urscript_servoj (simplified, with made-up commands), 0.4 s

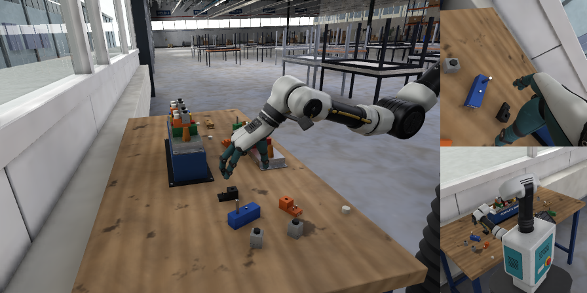R joints 42 4 68 -7 -72 -4, 646 -312 1002, -1 -21 -98, 100 -4 0, 96, tips 15 -11 123, 24 105 124, 7 105 125, -10 40 66, -21 39 59. Torso joints 448. Base. Camera 943 262 1327, -34 -86 -37, -92 38 -4
servoj([0.7291, 0.0766, 1.1844, -0.1252, -1.2640, -0.0708])
rq_move(0)
set_thumb([0.015, -0.011, 0.123])
set_index([0.024, 0.105, 0.124])
set_middle([0.007, 0.105, 0.125])
set_ring([-0.010, 0.040, 0.066])
set_little([-0.021, 0.039, 0.059])
set_torso([0.448])
set_base([0.000, 0.000, 0.0000])

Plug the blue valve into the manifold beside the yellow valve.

servoj([0.7880, 0.0183, 1.0199, -0.0377, -1.1265, -0.3114])
set_thumb([0.015, -0.012, 0.124])
set_index([0.024, 0.105, 0.125])
set_little([-0.021, 0.040, 0.059])
